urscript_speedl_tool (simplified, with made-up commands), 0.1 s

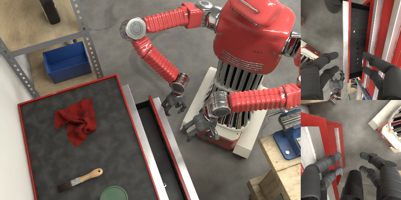R 34 1700 819, -14 98 -12, 94 17 31, 40, tips 19 -28 147, 18 28 146, -18 28 146, -18 -25 147. L 115 1398 562, -33 94 -11, -89 -35 -30, 56, tips 18 36 146, 18 -36 147, -18 -36 147, -18 36 146. Camera 1755, -4 89 46, 100 5 0

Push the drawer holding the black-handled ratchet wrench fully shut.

right: speedl(in_tool([0.002, -0.217, 0.049, 0.35, 0.01, 0.00]), a=5)
right: rq_move(169)
right: set_thumb([0.000, 0.000, 0.000])
right: set_index([0.000, 0.000, 0.000])
right: set_middle([0.000, 0.000, 0.000])
right: set_ring([0.000, 0.000, 0.000])
left: speedl(in_tool([0.000, 0.000, 0.000, 0.00, 0.00, 0.00]), a=5)
left: rq_move(142)
left: set_thumb([0.000, 0.000, 0.000])
left: set_index([0.000, 0.000, 0.000])
left: set_middle([0.000, 0.000, 0.000])
left: set_ring([0.000, 0.000, 0.000])
